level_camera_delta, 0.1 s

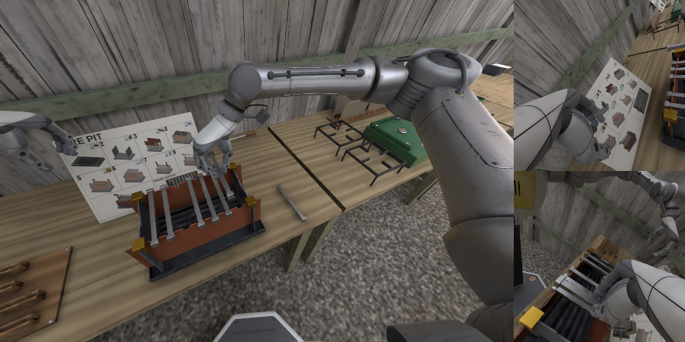R -103 359 344, 5 100 -6, -90 2 -44, 6, tips 16 38 135, 25 60 136, 6 61 135, -11 61 131. L -480 300 330, 0 100 0, -19 0 -98, 40, tips 14 -23 134, 25 -78 135, 7 -79 136, -11 -79 131. Base. Camera 598, 0 72 69, 100 0 0

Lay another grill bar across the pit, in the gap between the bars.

R453491473500501501494t501527489i497483493m500493497r500498499 L500500500500500500499t500500500i500501500m500500500r500501500 B500500500
